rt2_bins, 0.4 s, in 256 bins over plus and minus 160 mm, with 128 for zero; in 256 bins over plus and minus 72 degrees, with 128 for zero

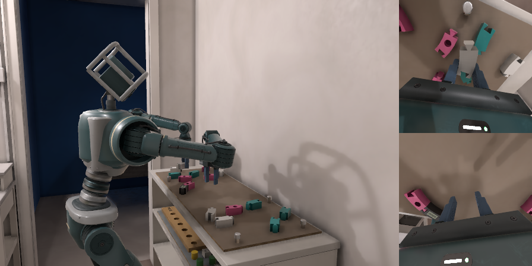R 457 -109 82, 0 0 -100, 25 -97 0, 44. L 499 202 88, 0 0 -100, 13 99 0, 32. Base. Camera -369 -1279 512, 54 83 -14, 84 -54 0

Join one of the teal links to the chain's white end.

0 160 34 128 128 128 111 153 125 63 127 129 128 132 205 128 128 128
